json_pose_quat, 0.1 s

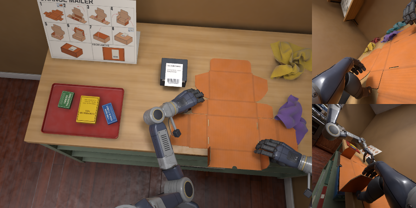R 504 -188 903, 6 53 -85, 10 84 53, 52, tips 15 13 124, 21 80 125, 4 80 125, -12 81 122, -28 83 109. L 614 142 899, 42 -32 -85, -68 52 -52, 52, tips 15 -13 124, 21 -80 125, 4 -81 125, -12 -81 122, -27 -83 110. Base. Camera 191 168 1941, 32 12 -94, 37 -93 1
{"right": {"position": [0.504, -0.188, 0.903], "rotation": [0.015, 0.055, 0.959, 0.277], "gripper": 0.052, "thumb": [0.015, 0.013, 0.124], "index": [0.021, 0.080, 0.125], "middle": [0.004, 0.080, 0.125], "ring": [-0.012, 0.081, 0.122], "little": [-0.028, 0.083, 0.109]}, "left": {"position": [0.614, 0.142, 0.899], "rotation": [0.121, -0.426, 0.863, -0.244], "gripper": 0.052, "thumb": [0.015, -0.013, 0.124], "index": [0.021, -0.080, 0.125], "middle": [0.004, -0.081, 0.125], "ring": [-0.012, -0.081, 0.122], "little": [-0.027, -0.083, 0.110]}, "base": [0.000, 0.000, 0.000]}

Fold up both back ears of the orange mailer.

{"right": {"position": [0.500, -0.182, 0.895], "rotation": [0.014, 0.055, 0.959, 0.277]}, "left": {"position": [0.617, 0.139, 0.891]}}
